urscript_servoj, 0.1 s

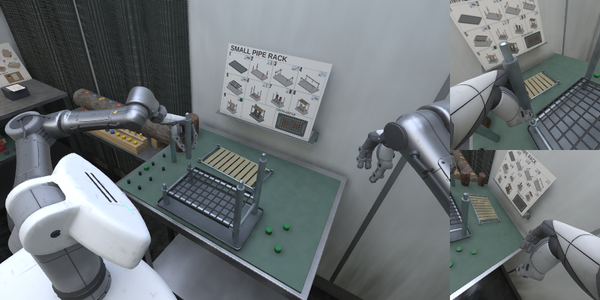R joints 91 86 -54 107 104 -78 20, 606 -332 337, -1 0 -100, 88 47 -1, 35, tips 14 25 134, 26 77 136, 6 76 135, -11 43 71. L joints 59 82 -40 129 85 -60 57, 581 229 190, -6 -34 -94, -97 26 -3, 14, tips 16 -34 134, 26 -64 135, 6 -66 135, -11 -47 60. Torso joints 660. Base. Camera -1 -262 745, 69 40 -60, 52 -85 4
servoj([1.5869, 1.5046, -0.9456, 1.8722, 1.8146, -1.3566, 0.3464]) # right
rq_move(169) # right
set_thumb([0.014, 0.025, 0.134]) # right
set_index([0.026, 0.077, 0.136]) # right
set_middle([0.006, 0.076, 0.135]) # right
set_ring([-0.011, 0.043, 0.071]) # right
servoj([1.0384, 1.4347, -0.6959, 2.2492, 1.4803, -1.0524, 0.9936]) # left
rq_move(220) # left
set_thumb([0.016, -0.034, 0.134]) # left
set_index([0.026, -0.064, 0.135]) # left
set_middle([0.006, -0.066, 0.135]) # left
set_ring([-0.011, -0.047, 0.060]) # left
set_torso([0.660])
set_base([0.000, 0.000, 0.0000])

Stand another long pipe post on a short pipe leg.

servoj([1.0386, 1.4353, -0.6954, 2.2483, 1.4828, -1.0524, 0.9928]) # left
rq_move(254) # left
set_thumb([0.015, -0.047, 0.130]) # left
set_index([0.024, -0.058, 0.133]) # left
set_middle([0.007, -0.060, 0.133]) # left
